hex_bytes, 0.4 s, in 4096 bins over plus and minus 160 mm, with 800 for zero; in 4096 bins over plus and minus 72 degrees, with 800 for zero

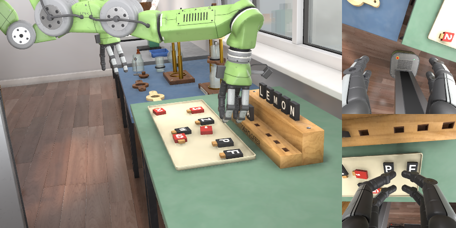R 130 361 1066, -16 99 3, 13 6 -99, 10, tips 18 -13 145, 18 13 145, -18 14 145, -18 -14 145. L -241 313 1597, 7 100 -2, 45 -5 -89, 126, tips 18 74 147, 18 -74 147, -18 -74 147, -18 74 147. Base. Camera 460, -2 31 95, 100 8 0

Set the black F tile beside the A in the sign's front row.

7AB9D39247CD71282CE108007D081480083981C80083281A8007CE81A7FE8047FE800800800000800800800800800800800800800800800800800800800
